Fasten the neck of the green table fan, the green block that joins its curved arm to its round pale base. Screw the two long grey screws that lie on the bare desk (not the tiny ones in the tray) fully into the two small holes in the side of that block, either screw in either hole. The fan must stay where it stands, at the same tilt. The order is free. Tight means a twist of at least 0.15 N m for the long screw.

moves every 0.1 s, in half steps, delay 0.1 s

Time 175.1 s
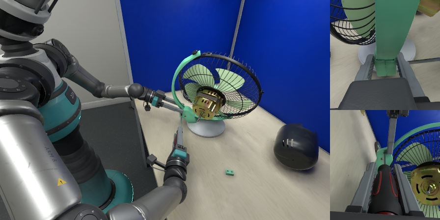C536 R513605362514502599533406498030e470560266 L519603399592535484483500401038e406596441

hold
R503500501
R502500506
R502498510
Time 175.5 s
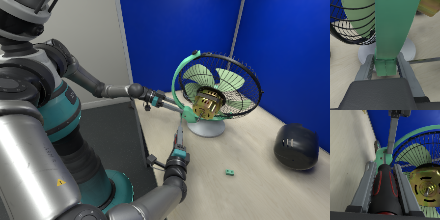C536 R514605363514503599531405498030e470560266 L519603399592535484483500401038e406596441

R503498512503502507500
R503496514512502549500
R503494512519504594500
R503492512522504616500
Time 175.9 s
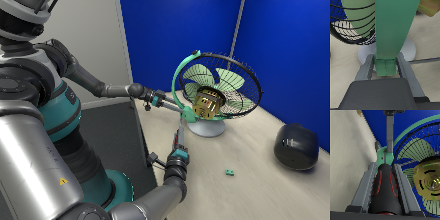C536 R514605363515501599553415493030e471561266 L520603399592535484482500402038e406595441

R505492511523504620500
R505494511523506620500
R504494509523506620500
R504494509526506621500
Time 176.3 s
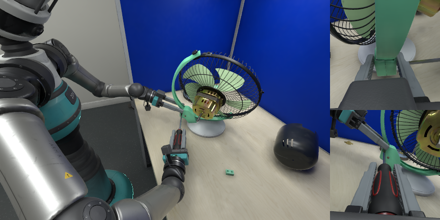C536 R515605363519500598597488481030e472559267 L520603399592535483482500402038e406595441

R506496508526506621500
R506498508523506620500
R506498508521506621500
R504500509521506621500
